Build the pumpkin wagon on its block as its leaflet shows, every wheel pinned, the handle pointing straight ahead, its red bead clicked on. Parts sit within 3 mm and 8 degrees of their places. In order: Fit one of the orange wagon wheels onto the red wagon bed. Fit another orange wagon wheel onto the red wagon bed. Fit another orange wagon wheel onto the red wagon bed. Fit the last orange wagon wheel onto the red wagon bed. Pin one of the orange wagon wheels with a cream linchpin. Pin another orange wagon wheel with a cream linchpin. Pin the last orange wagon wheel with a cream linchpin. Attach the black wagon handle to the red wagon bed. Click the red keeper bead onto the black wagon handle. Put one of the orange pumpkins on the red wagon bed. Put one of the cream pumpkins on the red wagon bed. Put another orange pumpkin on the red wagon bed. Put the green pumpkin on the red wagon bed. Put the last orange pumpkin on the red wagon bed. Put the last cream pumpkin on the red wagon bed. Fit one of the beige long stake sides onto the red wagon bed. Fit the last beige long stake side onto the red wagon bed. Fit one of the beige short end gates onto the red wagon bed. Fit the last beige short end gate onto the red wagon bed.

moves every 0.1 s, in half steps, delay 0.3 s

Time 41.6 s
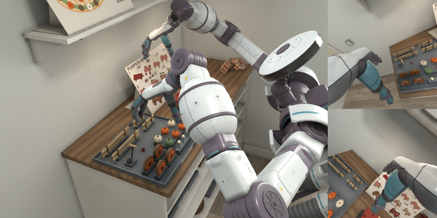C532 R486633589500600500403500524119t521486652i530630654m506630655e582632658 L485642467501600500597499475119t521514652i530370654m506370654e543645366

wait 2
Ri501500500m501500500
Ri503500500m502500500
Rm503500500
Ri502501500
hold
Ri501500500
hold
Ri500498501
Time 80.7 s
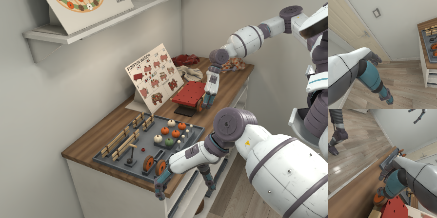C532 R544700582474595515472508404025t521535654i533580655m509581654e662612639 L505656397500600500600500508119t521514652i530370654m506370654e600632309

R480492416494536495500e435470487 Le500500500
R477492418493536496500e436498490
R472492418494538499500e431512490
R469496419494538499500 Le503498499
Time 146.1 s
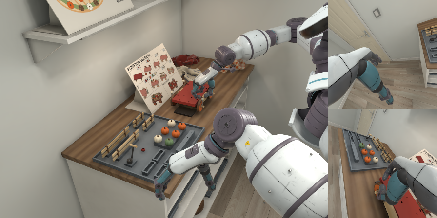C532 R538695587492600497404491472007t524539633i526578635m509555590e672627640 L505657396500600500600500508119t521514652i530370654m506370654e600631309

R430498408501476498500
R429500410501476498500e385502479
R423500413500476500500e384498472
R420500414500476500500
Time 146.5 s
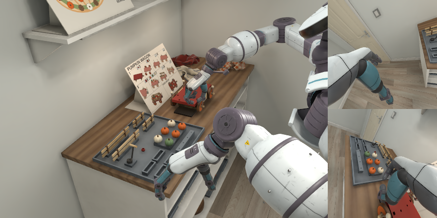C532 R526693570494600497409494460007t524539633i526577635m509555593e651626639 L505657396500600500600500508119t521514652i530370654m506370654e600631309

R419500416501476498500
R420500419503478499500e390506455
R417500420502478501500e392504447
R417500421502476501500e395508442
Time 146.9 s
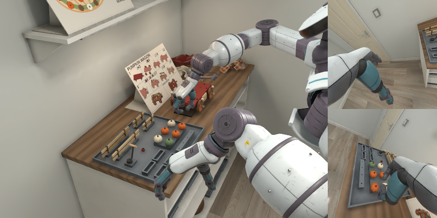C532 R511693552496600497417495445007t524539633i526577635m509555593e627626633 L505656397500600500600500508119t521514652i530370654m506370654e600631309

R413500424500476500500e397514434
R413504429501476498500e400518428
R410500429503478499500e401516420
R410504429503478499500e405520413
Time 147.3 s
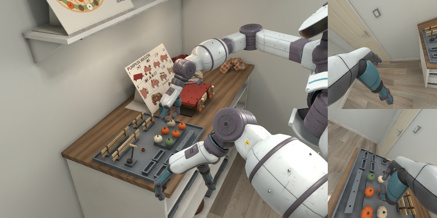C532 R493693535498600498428497431007t524539633i526577635m509555593e603627622 L505656396500600500600500508119t521514652i530370654m506370654e600631309

R407502432502476501500e410520407
R407504437502478501500e416520401
R413508442502484501500e425518401
R423508452502490501500e439512408
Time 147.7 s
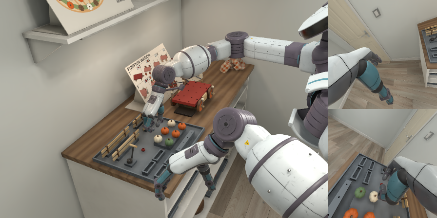C532 R475694520500600499440499420007t524539633i526577635m509555593e582631605 L505657397500600500600500508119t521514652i530370654m506370654e600631309

R443512466e457510431
R462510478501498503500e474506455
R481510493e488504480
Re497500496
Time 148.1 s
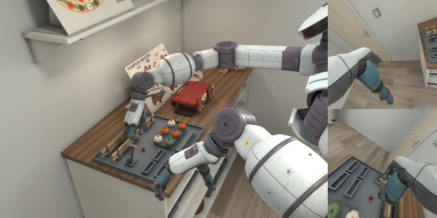C532 R457695507501600499452500413007t524539633i526577635m509555593e565635584 L505657396500600500600500508119t521514652i530370654m506370654e600631309

hold
hold
R504514493502502501500
R507528486t500501500i500498500
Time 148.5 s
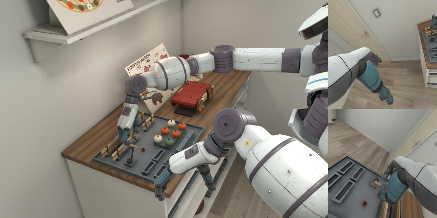C532 R451696505501600500453500412007t524539633i526577635m509555593e561636578 L505657396500600500600500508119t521514652i530370654m506370654e600632309

R506536488t500504500i500495500
R502532496499502502500
R500520500t500504500i500495500
Rt500503500i501495500
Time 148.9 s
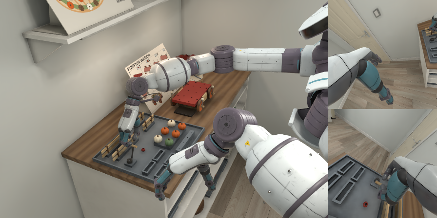C532 R452699503500600500452500412006t524539633i526577635m509555593e562637578 L505657396500600500600500508119t521514652i530370654m506370654e600631309

Rt500503500i501495500
Rt500498500i500498500
Rt501500499i500499499m500500499
Rt501503498i500498498m500500497e497474501
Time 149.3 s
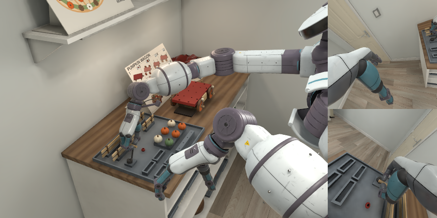C532 R452703503499600500451500413000t524544633i527571636m509555593e562640578 L505657397500600500600500508119t521514652i530370654m506370654e600631309

R500500500t500503499m500499496e495452502
Rt500503499i500497499m500500496e492442498
R501500498500498500500m500500496e492448494
Rt501504499i501496499m500500496e493446492
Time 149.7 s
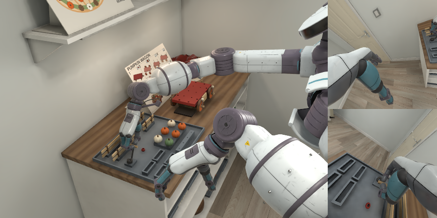C532 R452704503499600500451500413000t524544632i527568635m509555592e562639578 L505657396500600500600500508119t521514652i530370654m506370654e600631309

Rt501505499i501495498m500500496e494450490
R499500502m500500496
Rt500506498i501495497m500500496e499486497
hold
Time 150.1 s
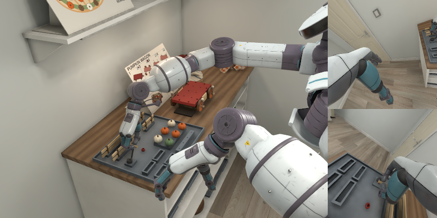C532 R452703503499600500452500412000t524544633i527568635m509554586e560627577 L505657396500600500600500508119t521514652i530370654m506370654e600631309

Rm500501497
hold
hold
hold
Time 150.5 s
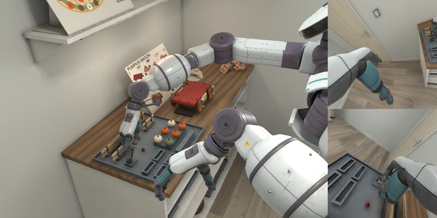C532 R452703503499600500452500413000t524545633i528568636m509554581e560622576 L505657397500600500600500508119t521514652i530370654m506370654e600631309

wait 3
R500490500
R500472500
R504460506
R513462518e512470520
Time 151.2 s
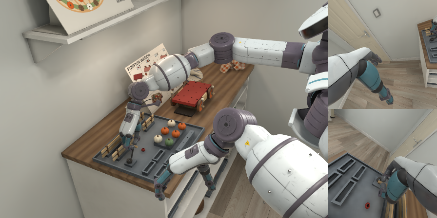C532 R452703503499600500452500413000t524545633i528568636m509556579e560622576 L505657396500600500600500508119t521514652i530370654m506370654e600631309

R525470540e525470540
R535476563e538472558
R550484582501500498500
R555480591501500498500
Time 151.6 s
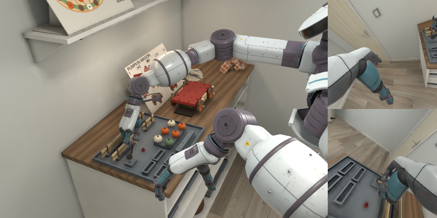C532 R453697504499600500452500412000t524545633i528568636m509556579e561618579 L505657396500600500600500508119t521514652i530370654m506370654e600631309

R559484595502500496500e560482576
R561486596502500496500e564482573
R561484596504500497500e564482569
R558484597e567482563
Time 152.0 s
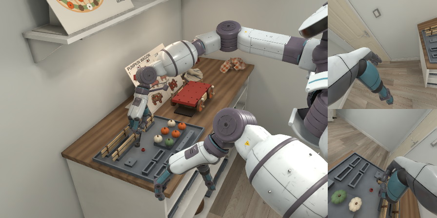C532 R463692520499600501451500413000t524545633i528568636m509556579e571613593 L505657397500600500600500507119t521514652i530370654m506370654e600631309

R560488598503500495500e565488558
R560486598e567488554
R561490596503500495500e568496552
R558484597504500497500e568492548
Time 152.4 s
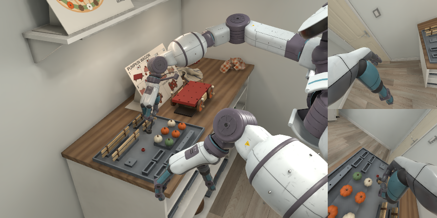C532 R475690540500600503451503413000t524545633i528568636m509556579e585609608 L505657396500600500600500507119t521514652i530370654m506370654e600632309

R560490598504500497500e571492545
R560486598504500497500e571490541
R560486598505500496500e569496537
R561488596e566496534
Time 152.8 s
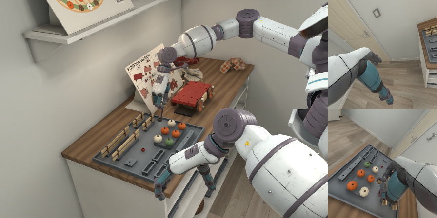C532 R488687560502600505451505413000t524545633i528568636m509556579e600608619 L505657396500600500600500507119t521514652i530370654m506370654e600632309

R560490598503500495500e565500531
R558486597e569498528
R558486597504500497500e566498525
R560486598504500497500e565496522
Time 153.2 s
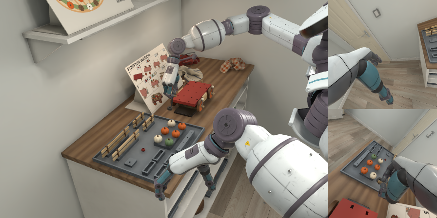C532 R501684581503600507451508413000t524545633i528568636m509556579e615606628 L505657396500600500600500508119t521514652i530370654m506370654e600631309

R560488598505500496500e558498518
R561490596e559500517
R559488595504500497500e555502515
R558490597505500496500e553500511
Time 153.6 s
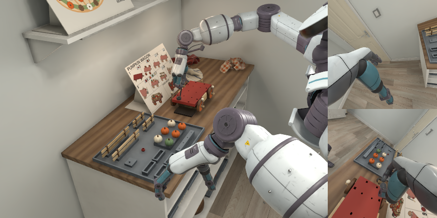C532 R513681601504600509451510413000t524545633i528568636m509556579e630606633 L505657396500600500600500508119t521514652i530370654m506370654e600631309

R560492598e545500509
R560486598504500497500e547500508
R561490596504500497500e546504508
R559492595505500496500e538506506
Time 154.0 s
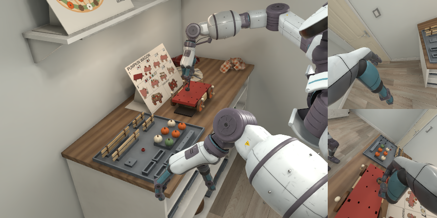C532 R526679621506599511451513413000t524545633i528568636m509556579e642607637 L505657396500600500600500508119t521514652i530370654m506370654e600631309

R556492593e529500504
R552496587e528504503
R543504569e521504502
R531514549
